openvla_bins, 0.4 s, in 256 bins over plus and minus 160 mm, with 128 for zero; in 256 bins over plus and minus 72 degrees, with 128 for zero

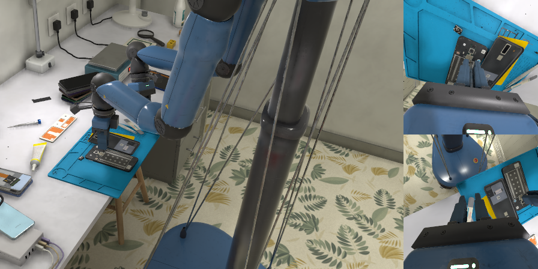R -198 -64 1598, 10 98 19, -49 22 -85, 22. L -322 30 1488, -13 80 59, 10 -58 81, 13. Base. Camera 989, 13 -80 -59

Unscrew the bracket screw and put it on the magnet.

128 128 128 128 128 128 59 128 128 128 122 163 154 34 128 128 128
